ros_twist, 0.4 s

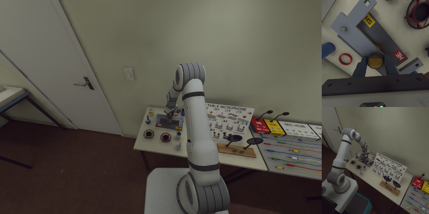R 606 73 106, 0 0 -100, -66 75 0, 40. Base. Camera 5 150 848, 69 0 -72, 1 -100 0

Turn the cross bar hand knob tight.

twist: {linear: {x: -0.001, y: 0.001, z: -0.001}, angular: {x: 0.00, y: 0.00, z: -0.58}}
gripper: {position: 0.035}
cmd_vel: {linear: {x: 0.000, y: 0.000}, angular: {z: 0.000}}
